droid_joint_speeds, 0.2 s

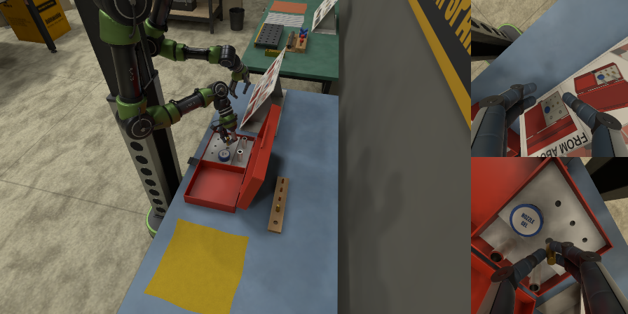R joints -52 -16 107 -37 -90 -92, 299 -41 89, -4 3 -100, -80 59 5, 6, tips 0 -13 145, 12 8 147, -12 12 147. L joints 6 -35 124 -28 -59 -132, 285 286 118, 0 0 -100, 71 71 0, 40, tips 0 29 145, 12 -28 147, -12 -28 147. Torso joints 835. Base. Camera 523 -903 947, -15 66 -74, 98 21 0

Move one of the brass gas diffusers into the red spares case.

[0.00, -0.01, -0.18, 0.00, 0.15, 0.11, 1.00, 0.000, 0.000, 0.000, 0.000, 0.000, 0.000, 0.000, 0.000, 0.000, 0.00, 0.00, 0.00, 0.00, 0.00, 0.00, 0.68, 0.000, 0.000, 0.000, 0.000, 0.000, 0.000, 0.000, 0.000, 0.000, 0.000, 0.000, 0.000, 0.00]
